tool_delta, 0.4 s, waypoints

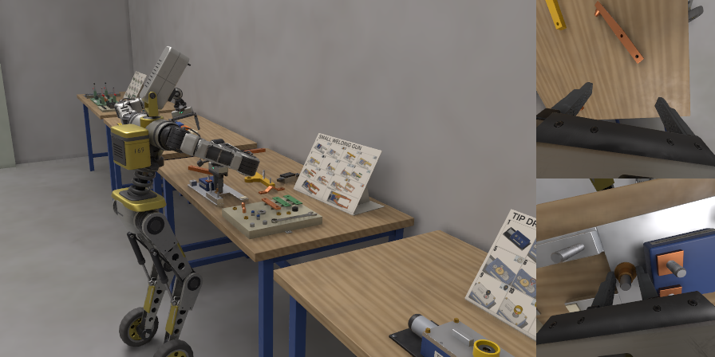R -232 781 2306, 0 100 0, -52 0 86, 36. L -439 605 2788, 26 97 -2, -97 26 0, 110. Base. Camera 1664, 0 30 95, 100 0 0

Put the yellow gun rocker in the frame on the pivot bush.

R500500468500500500500 L500500500 B500500500
